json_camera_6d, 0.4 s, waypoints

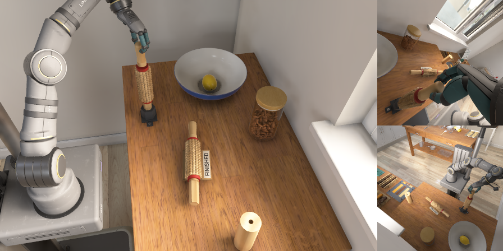R -150 -243 994, -1 65 76, 64 59 -49, 21, tips 13 21 104, 20 54 105, 6 56 104. Base. Camera 924, 1 -65 -76
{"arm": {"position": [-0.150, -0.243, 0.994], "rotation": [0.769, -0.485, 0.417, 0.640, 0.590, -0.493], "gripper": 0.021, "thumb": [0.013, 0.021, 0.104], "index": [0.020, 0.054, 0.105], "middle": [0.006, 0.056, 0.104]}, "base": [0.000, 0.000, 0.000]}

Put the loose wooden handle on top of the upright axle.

{"arm": {"position": [-0.148, -0.244, 0.994], "rotation": [0.570, -0.625, 0.533, 0.821, 0.439, -0.364], "gripper": 0.007, "thumb": [0.013, 0.020, 0.104], "index": [0.020, 0.055, 0.105], "middle": [0.005, 0.057, 0.104]}, "base": [0.000, 0.000, 0.000]}
